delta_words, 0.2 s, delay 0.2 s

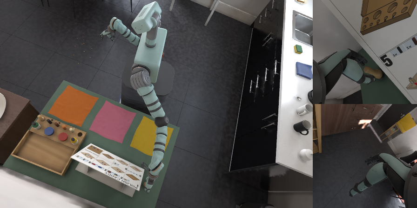R -171 1292 1161, 15 99 -3, -97 16 18, 81, tips 13 -10 103, 18 89 104, 3 90 105. L 191 1331 46, 0 100 0, 15 0 99, 44, tips 13 -11 105, 17 -68 106, 3 -68 105. Base. Camera 2214, 17 89 42, 98 -19 0

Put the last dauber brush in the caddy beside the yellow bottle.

R right 0 L down 3 tipaway 0 close 4t500496500i500503500m500503500 B500500500
